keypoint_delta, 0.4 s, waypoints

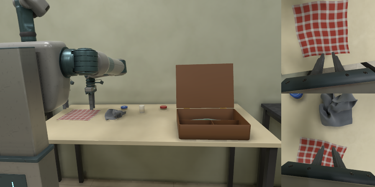R -392 466 1590, -2 100 -1, -10 -2 -100, 33. L -615 467 1639, 1 100 -2, -13 -1 -99, 33. Base. Camera 535, -1 23 97, 100 4 0

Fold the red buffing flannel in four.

R502546519503500504497501504 L499546509498501503502501502 B500500500
